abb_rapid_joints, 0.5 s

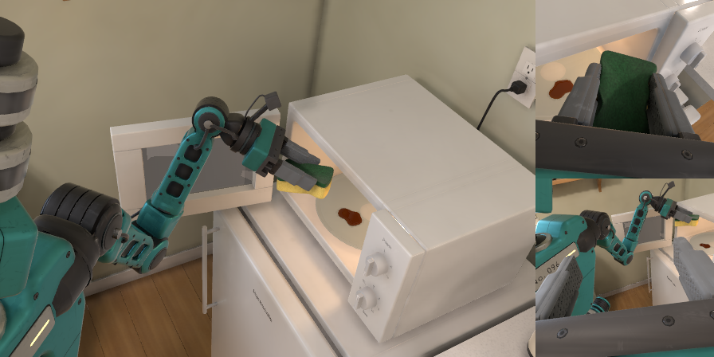R joints 59 25 -15 103 -45 87 -33, 338 -77 1309, -46 89 -7, 88 46 5, 94. L joints -5 32 74 125 -113 93 -19, 314 550 1117, 90 11 -42, 12 -99 0, 48. Torso joints 234. Camera 425 -245 1794, -17 73 -66, 95 29 7
T_ROB_R: MoveAbsJ [59.3,25.0,-15.2,102.8,-44.9,87.5,-33.1], vmax, fine, tool0;
T_ROB_R: g_MoveTo 94.0;
T_ROB_L: MoveAbsJ [-5.1,32.0,73.7,124.9,-112.7,93.1,-18.8], vmax, fine, tool0;
T_ROB_L: g_MoveTo 48.2;
Set_torso [234.5];

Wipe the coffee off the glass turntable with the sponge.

T_ROB_R: MoveAbsJ [59.2,25.0,-15.2,102.9,-44.9,87.4,-33.2], vmax, fine, tool0;
T_ROB_L: MoveAbsJ [-4.1,16.8,65.7,119.7,-136.0,74.2,-23.6], vmax, fine, tool0;
T_ROB_L: g_MoveTo 47.0;
